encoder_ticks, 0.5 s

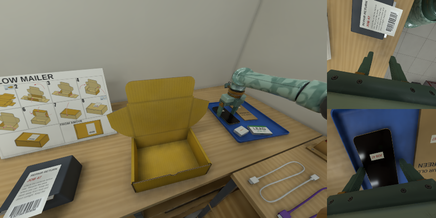R joints 114 69 -107 75 126 -100 42, 532 -526 16, 0 0 -100, -11 -99 0, 85. L joints 118 75 -76 127 164 -140 20, 384 329 170, 0 -1 -100, -100 0 0, 40. Torso joints 214. Base. Head -20 37. Camera 204 -30 411, 75 -27 -60, -34 -94 0
3341,2833,830,2899,3487,909,2529,85,3386,2903,1184,3487,3919,452,2270,40,214,0,0,2048,1820,2471

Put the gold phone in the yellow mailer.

3339,2830,830,2895,3486,911,2528,76,3386,2902,1184,3487,3919,452,2270,40,214,0,0,2048,1822,2471
